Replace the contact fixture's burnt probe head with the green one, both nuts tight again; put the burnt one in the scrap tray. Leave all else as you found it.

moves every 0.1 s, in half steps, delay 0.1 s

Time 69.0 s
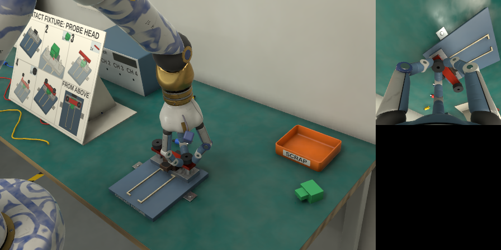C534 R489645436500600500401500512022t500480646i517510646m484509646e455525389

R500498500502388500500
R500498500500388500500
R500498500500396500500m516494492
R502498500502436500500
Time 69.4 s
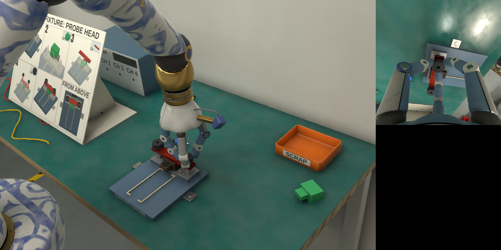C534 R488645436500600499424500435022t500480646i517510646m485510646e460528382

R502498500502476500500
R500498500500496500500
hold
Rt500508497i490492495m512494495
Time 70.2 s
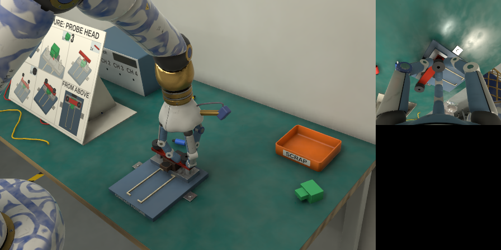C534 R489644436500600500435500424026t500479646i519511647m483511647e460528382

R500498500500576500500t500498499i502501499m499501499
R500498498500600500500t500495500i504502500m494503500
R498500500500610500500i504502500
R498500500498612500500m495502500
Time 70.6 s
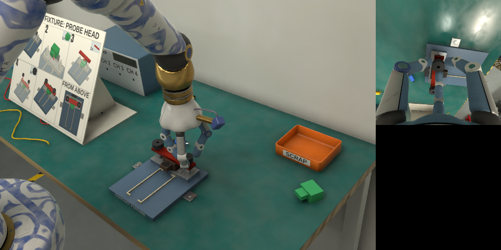C534 R489644436500600500401500487034t500475646i522513646m479514647e456525387

R500500500498612502500t500498500i502501500m497500500
R500500500500614502500
R500498500500614500500
R500498500498612500500
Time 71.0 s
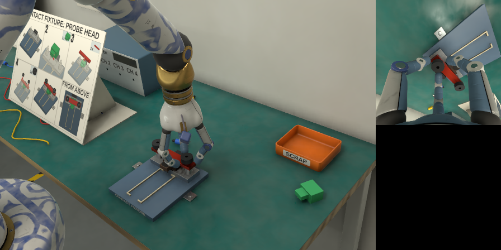C534 R488644436500600500417500556038t500473646i523514646m477514647e451523393

R500500500498612500500
R500500500498612500500
R500500500500612500500
R500500500500614500500
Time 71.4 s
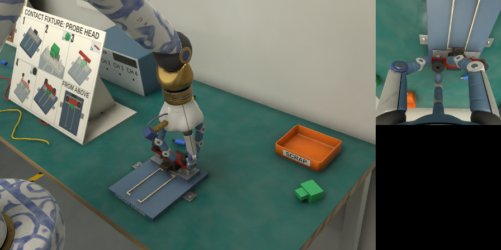C534 R488644436500600500487500599038t500473646i524514646m476514647e447522399

R500500500500614500500
R500500500498612500500
R500500500498612500500
R500500500500612500500
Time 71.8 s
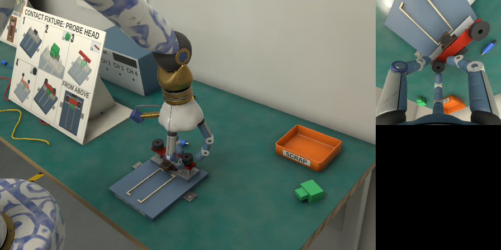C534 R488644436500600500565500576038t500473646i524514646m476514647e442523405

R498498500500612500500
R498498498500612500500
R500500500500612500500
R500500500498612500500
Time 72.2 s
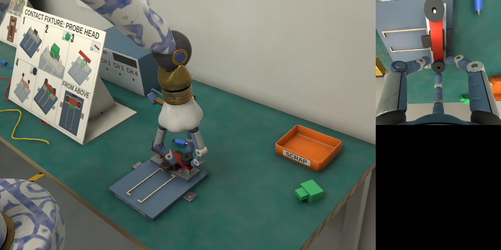C534 R488644436500600500600500502038t500473646i524514646m476514647e438523410

R500500500498612500500
R500500500500612500500
R500500500500614500500
R500500500498612500500
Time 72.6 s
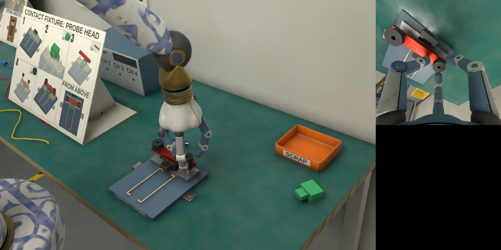C534 R488644436500600500568501427038t500473646i524514646m476514647e433525416

R500500500498612500500
R500498500500612498500
R500500498500612498500
R500500500498614500500
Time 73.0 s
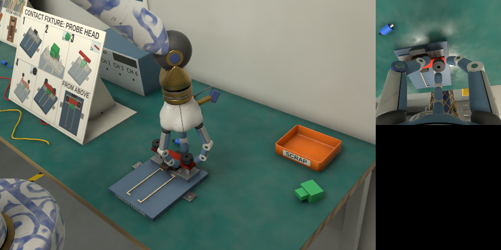C534 R488644436500600500491500400038t500473646i524514646m476514647e428528423

R500500500498612500500
R500500500500612500500
R498500500500612500500
R500500500500606500500
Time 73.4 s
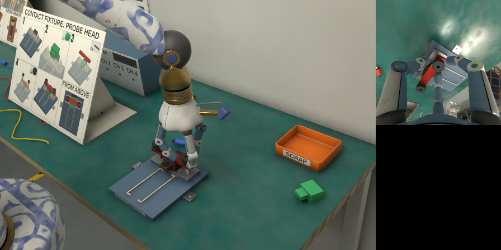C534 R488644436500600500420500440039t500473646i524514646m476514647e423533429

R500500500500568500500
hold
hold
hold
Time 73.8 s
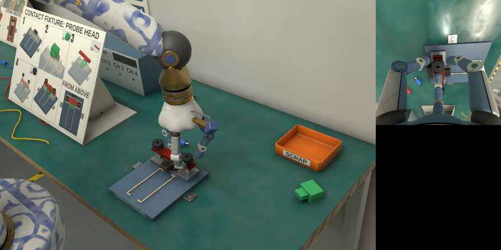C534 R488644436500600500403500477039t500473646i524514646m476514647e422535431

Rt500504500i496498500m505497500
R500502500
Rt500504500
R500500500500496500500t500504500i496498500m505497500
R498500498500492500500t500504500i496498500m505497500
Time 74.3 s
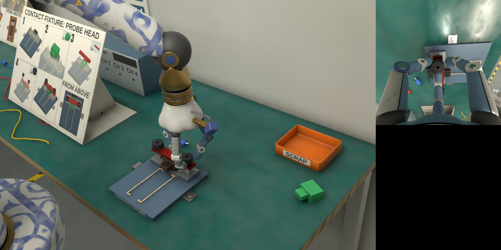C534 R488644436500600500403500475028t500477646i520511646m481511647e422535431

R498500498500486500500t500504500i496498500m505497500
R500500500500468500500t500499500i496498500m501500499
R500500500500446500500i499499500
R500500500500420500500t500506498i495496498m508496497
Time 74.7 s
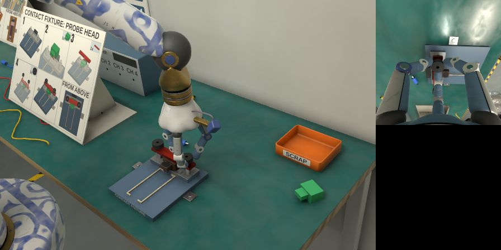C534 R488644436500600500409500459025t500477647i517511647m483509647e423533429

R500500500500400500500t500510496i490493494m513493494
R500498500500392500500t500514494i485491491m517491491
R500498500500390500500t500512495
R500498500500388500500i486491492
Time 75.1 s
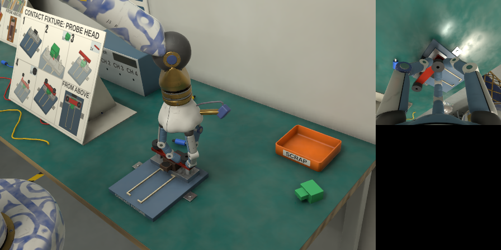C534 R488645436500600500460500408022t500480646i516510646m485508646e428529424

R500498500502386500500
R500498500502388500500
R500498502500388500500
R498498502500388500500
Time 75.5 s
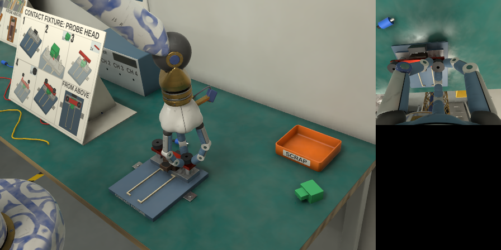C534 R488644436500600500541500409022t500480646i516510646m485509646e433525417

R498498502500388502500
R498498500500388502500
R498498502502388502500
R498498502502388500500
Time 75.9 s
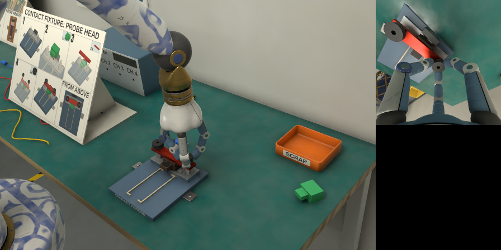C534 R489644436500600500595500470022t500481646i516511646m485509646e438523411

R498498500502388500500
R496498499500390502500
R496498501500390502500
R496498499500388500500
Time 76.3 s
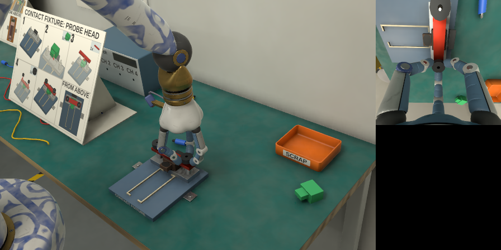C534 R489644436500600500587500550022t500481646i516511646m484509646e442523405

R496498499502386500500e516498477
R496498499500388502500
R496498499500388502500i487489492m517492491
R496498499500390502500
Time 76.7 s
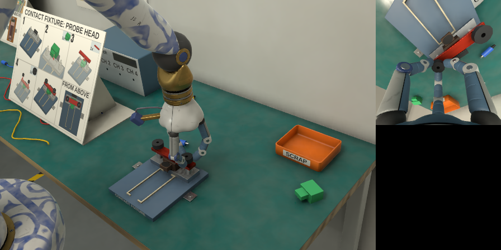C534 R489644436500600500521500598022t500480646i515511646m484509646e446523400

R496498499500390500500
R496498497500388500500
R498498498500388500500
R498498498500388502500
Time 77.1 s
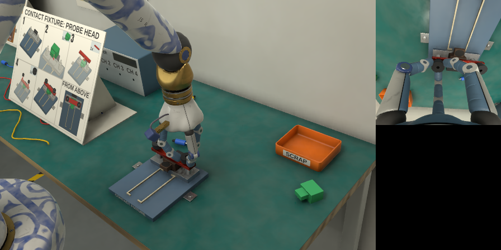C534 R489644436501600500442500581022t500480646i515510646m484509646e450523394

R498498498500388502500
R498498498500390500500
R498498498502388500500
R498498498502388500500
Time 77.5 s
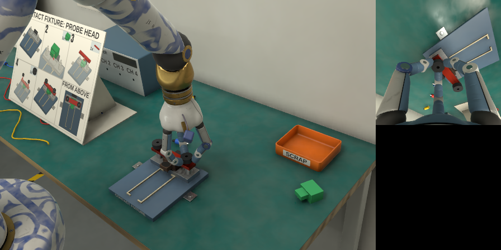C534 R488644436500600500401501512022t500480646i516510646m485509646e455525388

R500498498500388500500
R500498500500388500500i487491493m517492491
R500498500500396500500
R500498500502436500500
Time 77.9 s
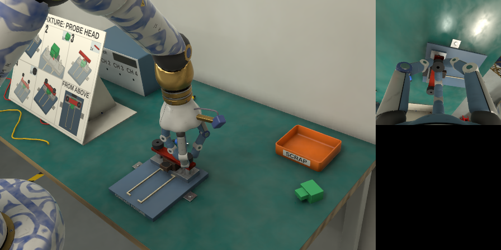C534 R488644436500600500424500435022t500480646i516510646m485509646e460528382

R500498500
R500498500500496500500t500509496i488492494m515493493
Rt500507497i490494495m512494494
Rt500506498i493495497m510496496
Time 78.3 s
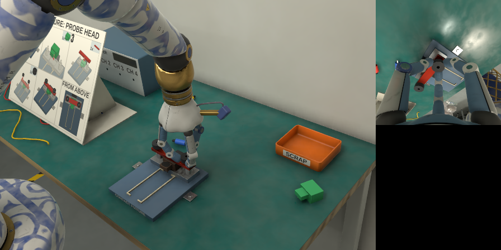C534 R488644436500600500439500421022t500480646i516510646m485509646e461529381

R500498500500504500500t500502499i497498499m503498499
R500498500500508500500t500499500i500500499m499500500
R500498500500526500500i501500500m499500500
R500498500500548500500t500498499i501501499m499501499
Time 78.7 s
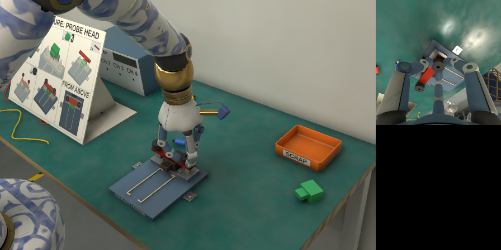C534 R488644436500600500435500424025t500479647i518511647m484510647e460528381

R500498500500576500500t500498500i501501500m498501500
R500498500500600500500t500494500i505503500m494503500
R500498500500610500500m492503499
R500500500498614502500t500497500m494502500
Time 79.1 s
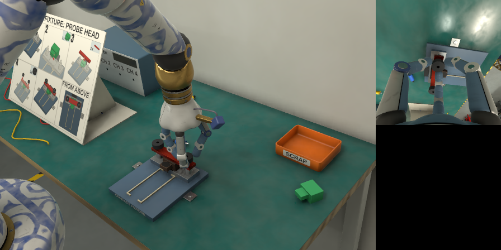C534 R489644436500600500403500476032t500474646i520513647m480512647e456525386

R500500500498614502500m497501500
R500500500500614500500i501500500
R500498500500612500500
R500498500498612500500
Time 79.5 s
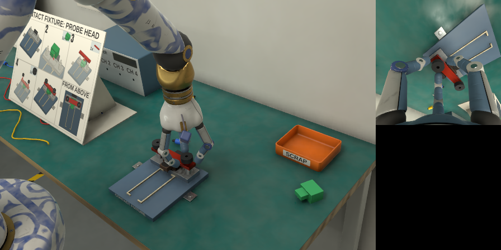C534 R489644436500600500417500556039t500473646i523514647m476514646e452523392

R500500500498612500500
R500500500498612500500
R500500500500614500500
R500500500500612500500
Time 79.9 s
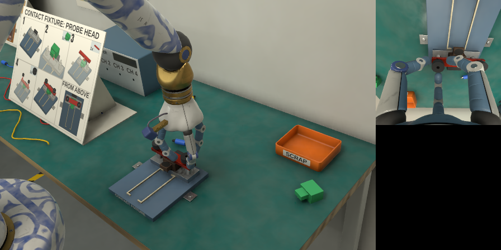C534 R489644436500600500487500599039t500473646i523514647m476514646e447522398

R498500500500612500500
R500498500498612500500
R500498500498612500500
R500500498500612500500
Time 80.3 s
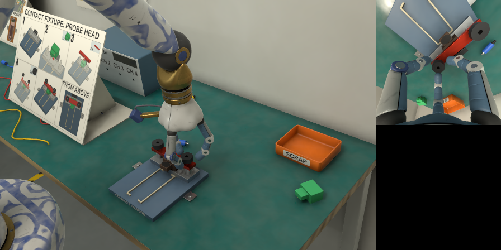C534 R488644436500600500565500576039t500473646i523514647m476514646e442522404

R498500498500614500500
R500500500500612500500
R500500500500612500500
R500500500500612500500
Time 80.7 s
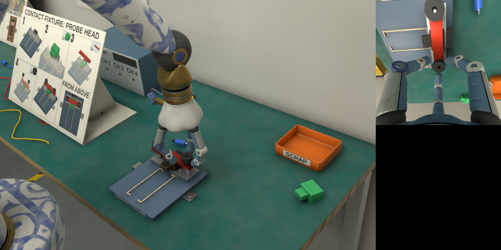C534 R488644436500600500600500502039t500473646i523514647m476514646e438523410

R500500500498612500500
R500500500498612500500
R500500500500612500500
R500500500500612500500
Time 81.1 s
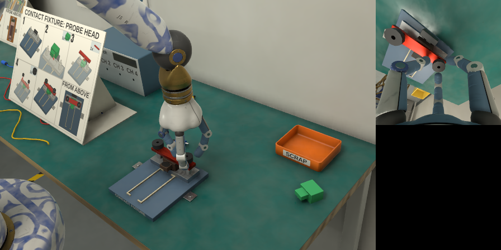C534 R488644436500600500568500427039t500473646i523514647m476514646e433525416

R500500500498614500500
R498500500498614500500
R500498500500612498500
R500500500500612498500
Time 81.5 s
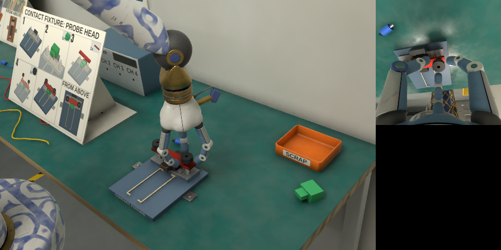C534 R488644436500600500490500400039t500473646i523514647m476514646e428528422

R500500500498612500500
R498500500498612500500
R500500500500612500500
R500500500500604500500e478526531
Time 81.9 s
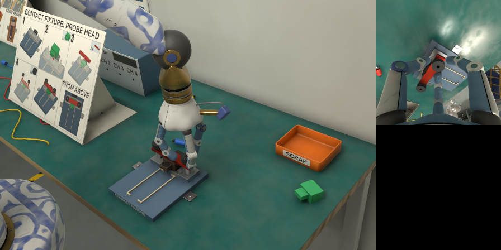C534 R488644436500600500420500441039t500473646i523514647m476514646e423532429

R500500500500566500500
hold
hold
hold
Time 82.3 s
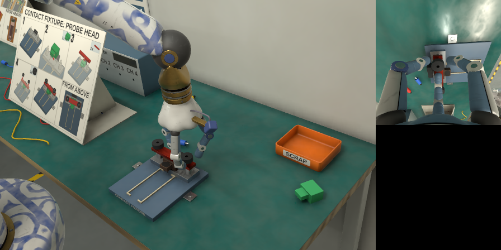C534 R488644436500600500403500477039t500473646i523514647m476514646e421534431

Rt500502500i497498500m502499500
R500502498t500505500i495497500m504498500
Rm504498500
R500500498500496500500t500504500i495497500m504498500
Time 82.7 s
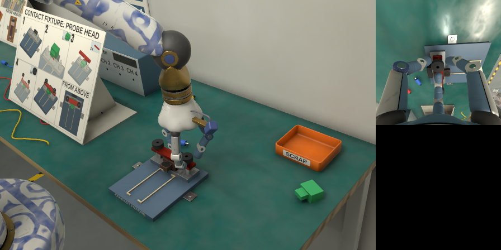C534 R488644436500600500403500476031t500477646i520511647m479512647e422535431

R500498500500492500500t500504500i495497500m504498500
R500498500500486500500t500505500i495497500m504498500
R500500500500468500500t500499500i495497500m504498500
R500500500500448500500i500499499m502499500
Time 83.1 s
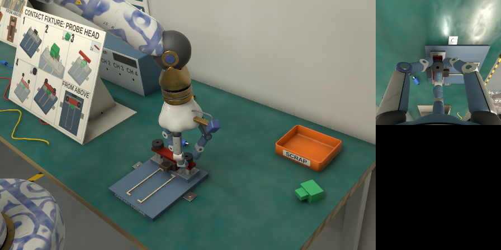C534 R488644436500600500407500464024t500479647i516510648m482510647e422534430

R500500500500420500500t500506497i494495496m506497497
R500500500500400500500t500512496i489492494m510495495
R500498500500390500500t500514495i484490491m515492492
R500498500500388500500t500513495i484490491
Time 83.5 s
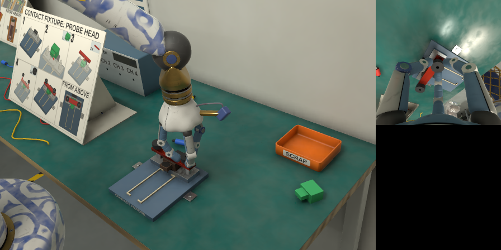C534 R488644436500600500451500413022t500479647i515510647m484510646e426530425

R500498500500388500500
R498498500502388502500
R498498500500388502500m514491492
R498498500500390500500
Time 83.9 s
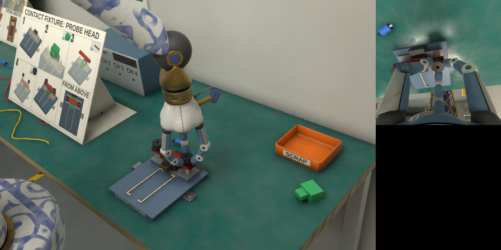C534 R489644436500600500532500405022t500480647i515510647m484510646e431526419

R498498500502388500500
R498498500502388502500
R496498499500388502500
R496498499500388500500
